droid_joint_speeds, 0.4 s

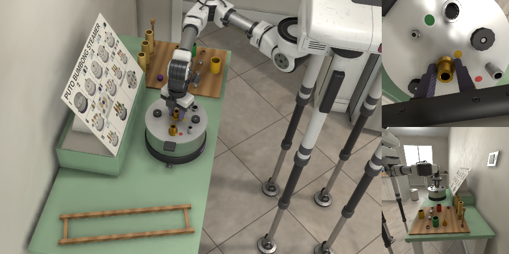R joints 35 92 -88 123 -87 90 -155, 604 179 145, 0 0 -100, -89 46 0, 32. Torso joints 630. Base. Camera 437 1314 1481, 6 -63 -77, -99 -16 5

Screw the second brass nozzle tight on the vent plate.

[0.00, 0.03, 0.02, 0.01, 0.02, 0.01, 0.99, 0.99, -0.011, 0.000, 0.000, 0.000]
